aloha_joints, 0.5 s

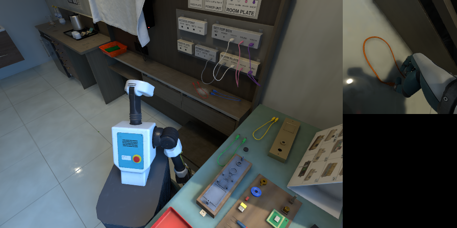R joints 17 14 45 151 10 -125, 274 -303 25, -18 -4 -98, 91 -40 -15, 9, tips 18 29 106, 18 64 108, 6 43 74, -10 40 66, -21 39 60. Torso joints 12. Base. Camera -501 -353 1643, 71 16 -68, 15 -99 -7
[0.304, 0.237, 0.780, 2.631, 0.174, -2.185, 0.10, 0.018, 0.029, 0.106, 0.018, 0.064, 0.108, 0.006, 0.043, 0.074, -0.010, 0.040, 0.066, -0.021, 0.039, 0.060, 0.012, 0.000, 0.000, 0.000]

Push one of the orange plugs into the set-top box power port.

[0.326, 0.239, 0.681, 2.782, 0.190, -2.241, 0.10, 0.018, 0.029, 0.106, 0.018, 0.064, 0.108, 0.006, 0.043, 0.074, -0.010, 0.040, 0.066, -0.021, 0.039, 0.060, 0.012, 0.000, 0.000, 0.001]
